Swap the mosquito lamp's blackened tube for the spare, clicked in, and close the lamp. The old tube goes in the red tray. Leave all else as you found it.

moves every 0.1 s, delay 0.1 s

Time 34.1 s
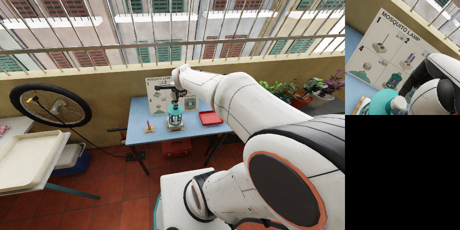C549 R504621386501600500486501599013t522543676i522590677m510564589r485561580l469560572e536526259 E491549

R501500500500481501500
R501500500500480501500
R501500500500480501500
R502500500500479501500
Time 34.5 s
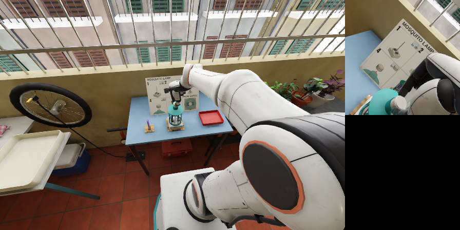C549 R504621386501600500461500592013t522543676i522590677m510564589r485561580l469560572e535526260 E491549

R502500500499479501500
R501500501500479501500
R501500501500477501500
R501500500499472501500
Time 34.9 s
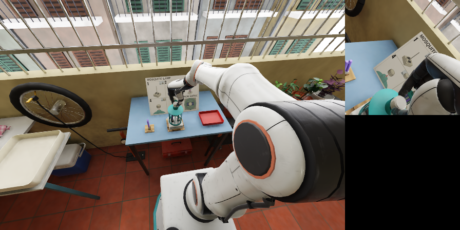C549 R504621386501600501433500575013t522543676i522590677m510564589r485561580l469560572e534526266 E491549

R501501500499468501500t499511498i502489497
R501500501499466501500
R501500501498461500500
R501501501498456500500
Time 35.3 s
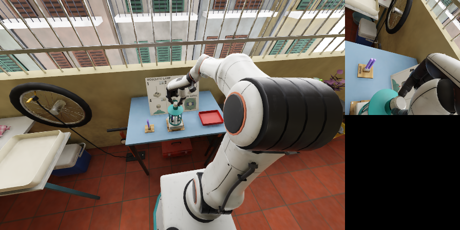C549 R504621386501600501406500534013t522543676i523590677m510564589r485561580l469560572e534527278 E491549

R501501501498453500500
R500501501498452500500
R500501501498458500500
R500501500497476500500
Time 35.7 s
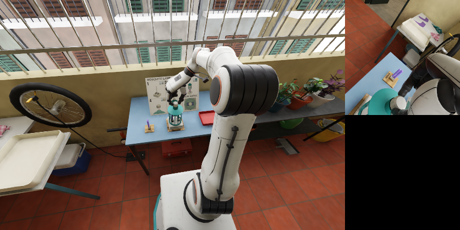C549 R504621386500600502409501459013t522543676i523590677m510564589r485561580l469560572e534534303 E491549

hold
hold
hold
R500498500500500500500t500508498i501493498
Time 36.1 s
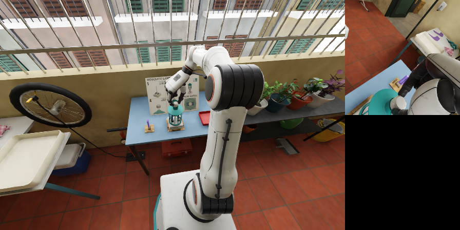C549 R504621386500600500412500453013t522543676i523590677m510564589r485561580l469560572e534535306 E491549

R500496500500501500500t500502500i500498500
R500497500500506500500t500499500i500501500
R500497499500513500500t500499500i500501500
R501498498500528500500t500498500i500502500
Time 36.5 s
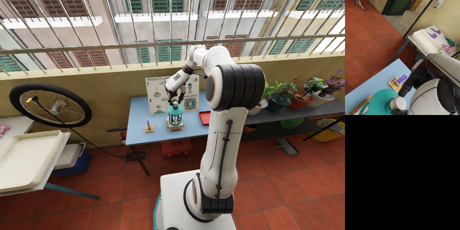C549 R504620386500600500409500459015t522541677i522592678m510564589r485561580l469560572e534535305 E491549

R501499498501542500500t500498500i500502500
R501499498502547501500t500494500i500505500m500499504r500499502l500499502
R501498498502546501500i500505500m500498509r500500505l500500504
R501499499502544501500i499504500m499498512r500499506l500498505
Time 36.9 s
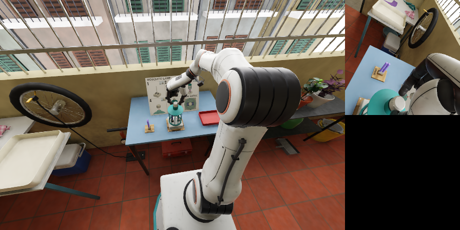C549 R504621387500600498402501518021t522537677i522596678m510563591r485560581l468559573e535529290 E491549

R500499499502538500500m499499510r500499504l501497508
R500499498503532500500m500500503r501496506
R500498499503530500500t499499500m500500503r500498506l501500502
R500498499502528500500m500500503r500498505l501500502
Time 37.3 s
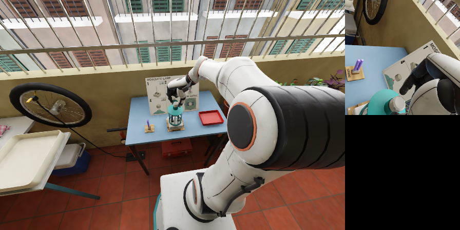C549 R504621387499600498426501567024t522535677i522599678m509561601r486557589l469556582e534526272 E491549

R500499499501525499500r500500503l501500502
R501499499501521499500m500501502r500500502
R500499499502520499500l501499502
R500500499501520499500r500500501
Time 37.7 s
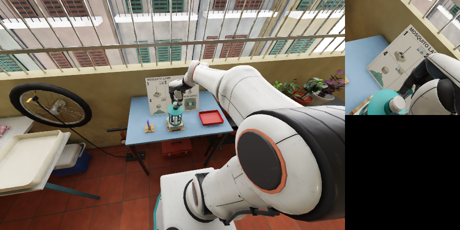C549 R504621386499600499459501591025t521534677i522599678m509561605r486557593l470556584e535526261 E491549

R500499499501520499500
R500500499501520499500
R500499499501519499500
R500499500500519500500
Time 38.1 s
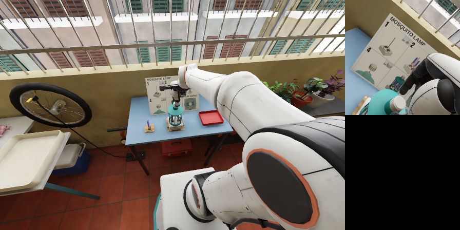C549 R504621386499600500488500599025t521534677i522599678m509562605r486557594l470555585e536526258 E491549

R500499500500520500500
R500500500500520499500
R500500500500520498500
R500500500500525499500
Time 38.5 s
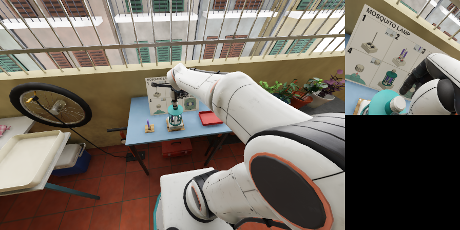C549 R504621386499600500515500599025t521534677i522599678m509562605r486557594l470555585e537526259 E491549

R501499500500531499500
R501500500500535499500
R500500500499540499500
R500500500499545499500
